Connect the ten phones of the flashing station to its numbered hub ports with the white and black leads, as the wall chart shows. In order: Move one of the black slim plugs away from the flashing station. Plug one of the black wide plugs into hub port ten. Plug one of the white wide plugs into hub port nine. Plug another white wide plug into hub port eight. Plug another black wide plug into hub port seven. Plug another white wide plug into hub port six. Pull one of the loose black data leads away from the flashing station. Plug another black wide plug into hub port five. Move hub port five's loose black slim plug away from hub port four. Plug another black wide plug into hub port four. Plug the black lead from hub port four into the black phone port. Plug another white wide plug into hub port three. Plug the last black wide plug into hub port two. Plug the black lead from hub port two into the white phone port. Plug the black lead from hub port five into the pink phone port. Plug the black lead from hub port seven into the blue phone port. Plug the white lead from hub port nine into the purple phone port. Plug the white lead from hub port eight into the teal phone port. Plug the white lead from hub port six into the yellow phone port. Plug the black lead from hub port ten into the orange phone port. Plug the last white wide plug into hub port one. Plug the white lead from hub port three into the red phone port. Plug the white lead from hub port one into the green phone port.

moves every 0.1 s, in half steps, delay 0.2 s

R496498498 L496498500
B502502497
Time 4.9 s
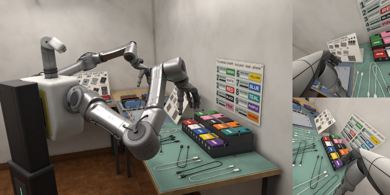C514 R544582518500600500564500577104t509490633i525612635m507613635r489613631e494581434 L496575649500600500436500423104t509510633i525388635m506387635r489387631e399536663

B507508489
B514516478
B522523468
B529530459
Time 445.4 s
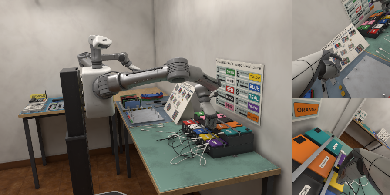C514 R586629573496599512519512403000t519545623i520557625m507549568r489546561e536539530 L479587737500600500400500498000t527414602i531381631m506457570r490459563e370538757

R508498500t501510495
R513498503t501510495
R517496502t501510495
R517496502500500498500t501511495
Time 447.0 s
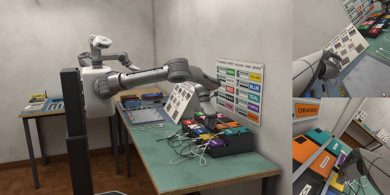C514 R586629573496599511520512403000t519545623i519556624m507549568r489546560e536539530 L479587738500600500400500498000t527414602i531381631m506457570r490459563e369538757

Rt500503498i500497498m500500505r500499504
Rm500500504r500499504
R501500498506500501500t501505498i501496498
R507500496515500505500i501495498r500500501
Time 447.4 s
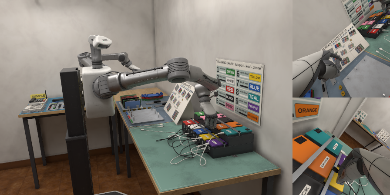C514 R586629573496599511520512403000t519545623i520557624m507547573r489544565e536539530 L479587737500600500400500498000t527414602i531381631m506457570r490459563e369538757

R511498495524500505500t501506498m500500499r500500498
R514498497528500506500i501495497m500500497r500500497
R516498496528500506500i501495498r500501497
R516498498528500504500m500500499r500500499
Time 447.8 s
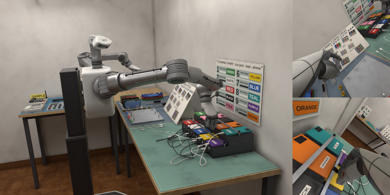C514 R586629573493598518519519404000t519544623i520557624m507547575r489544567e535540526 L479587738500600500400500498000t527414602i531381631m506457570r490459563e369538757

R518498500t501507497i501495497
R517498502495500497500t500505498i501495497m500500502r500500501
R516494507480500492500r500500502
R512490509473500490500i502491495m499500502r500500502
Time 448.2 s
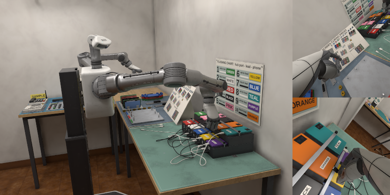C514 R586629573489593536518537409000t519546623i519558626m507547573r489545564e532543520 L478587737500600500400500498000t527414602i531381631m506457570r490459563e370538757

R509488510473500490500m499500502r500499502
R505490511475500491500t500506498i503483491m499500500r500499500
R500490508482500492500t500506498m500500497r500501497
R491490504t500505498r500500497
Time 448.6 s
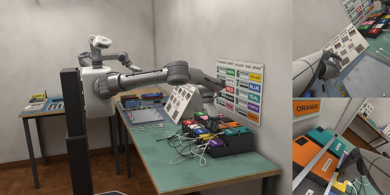C514 R588630572492597521519522404000t520549621i518565628m507547575r489544566e536541528 L479587737500600500400500498000t527414602i531381631m506457570r490459563e370538757

R486492503t500501499i503485492m500500497r500501497
R488496501t499495501i502491496m500501498r500501498
R492496500t499497501m500500502r500500502
Ri502492496m500500504r500499504
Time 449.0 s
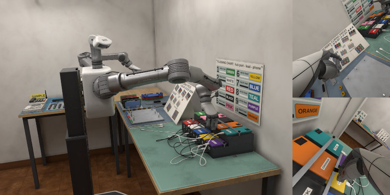C514 R587629573496599511519511403000t520551621i518562627m507547572r489544564e536540530 L479587737500600500400500498000t527414602i531381631m506457570r490459563e370538757

R498498499t500501500i501493496m500499505r500499504
Rm500500503r500500503
Rt500501500m500500502r500500502
hold
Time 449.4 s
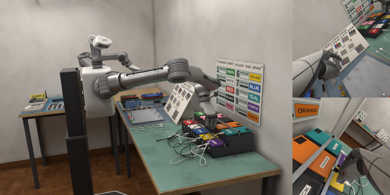C514 R586629573496599511519511403000t519547622i519559626m507547575r489544567e536539530 L479587738500600500400500498000t527414602i531381631m506457570r490459563e369538757

hold
hold
Rr500500499
Ri501495497
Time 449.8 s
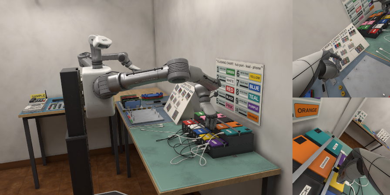C514 R586629573496599511519512403000t519547622i519559626m507547576r489544569e536539530 L479587738500600500400500498000t527414602i531381631m506457570r490459563e369538757

Rt500500499
hold
Rt500501500i501494497m500500499
Rr500500499
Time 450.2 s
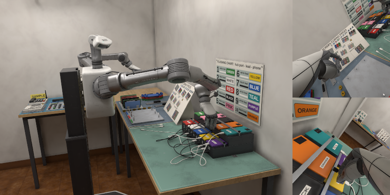C514 R586629573496599511520512403000t519547622i519559626m507547577r489544568e536539530 L479587737500600500400500498000t527414602i531381631m506457570r490459563e369538757

Rm500501498r500500498
hold
R499498496i501495497
Rm500500499
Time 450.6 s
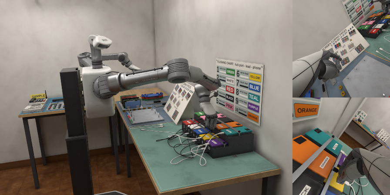C514 R586629573496599511519512403000t519547621i519559626m507547576r489544567e536539530 L479587737500600500400500498000t527414602i531381631m506457570r490459563e369538757

R499498494t500501500
Rr500501500
Ri501496497
Rt500500499
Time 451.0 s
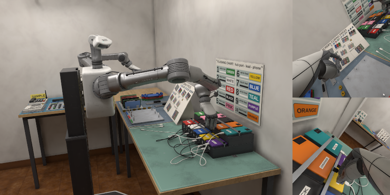C514 R586629572496599511520512403000t519547622i519559625m507548574r489544566e536539529 L479587737500600500400500498000t527414602i531381631m506457570r490459563e369538757

hold
hold
hold
hold
